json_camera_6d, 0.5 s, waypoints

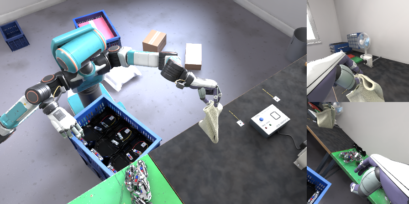R -315 131 1034, 23 71 67, 72 35 -61, 30, tips 15 25 122, 23 70 123, 7 70 123, -9 31 79, -18 32 71. L 246 10 1003, 40 87 30, -92 36 16, 0, tips 11 -38 122, 23 -51 120, 7 -56 123, -8 -29 64, -17 -31 57. Camera 1819, -4 -59 -81
{"right": {"position": [-0.315, 0.131, 1.034], "rotation": [0.661, -0.617, 0.427, 0.715, 0.347, -0.607], "gripper": 0.030, "thumb": [0.015, 0.025, 0.122], "index": [0.023, 0.070, 0.123], "middle": [0.007, 0.070, 0.123], "ring": [-0.009, 0.031, 0.079], "little": [-0.018, 0.032, 0.071]}, "left": {"position": [0.246, 0.010, 1.003], "rotation": [-0.026, 0.342, -0.939, -0.918, 0.364, 0.158], "gripper": 0.000, "thumb": [0.011, -0.038, 0.122], "index": [0.023, -0.051, 0.120], "middle": [0.007, -0.056, 0.123], "ring": [-0.008, -0.029, 0.064], "little": [-0.017, -0.031, 0.057]}}

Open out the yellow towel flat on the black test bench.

{"right": {"position": [-0.316, 0.131, 1.034], "rotation": [0.661, -0.618, 0.426, 0.715, 0.347, -0.607], "gripper": 0.030, "thumb": [0.015, 0.024, 0.122], "index": [0.024, 0.070, 0.123], "middle": [0.007, 0.070, 0.123], "ring": [-0.009, 0.031, 0.078], "little": [-0.018, 0.033, 0.070]}, "left": {"position": [0.240, 0.005, 0.993], "rotation": [0.010, 0.315, -0.949, -0.903, 0.410, 0.126], "gripper": 0.000, "thumb": [0.018, -0.061, 0.112], "index": [0.021, -0.042, 0.117], "middle": [0.006, -0.045, 0.117], "ring": [-0.008, -0.029, 0.063], "little": [-0.017, -0.031, 0.057]}}
